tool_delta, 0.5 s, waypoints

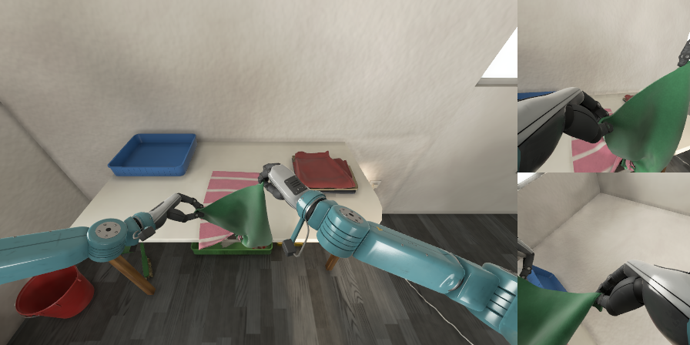R 16 359 356, -40 68 62, -37 -74 57, 0, tips 15 47 121, 21 55 126, 6 54 124. L -173 475 346, 73 66 19, 5 22 -97, 0, tips 17 -45 122, 22 -54 125, 6 -53 124. Base. Head 0 42. Camera 712, 0 67 74, 100 0 0

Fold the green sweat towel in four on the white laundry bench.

R471476493507491509500t506529482i498475486m499490494 L524496504497487541500t503469482i496525487m500510495 B500500500
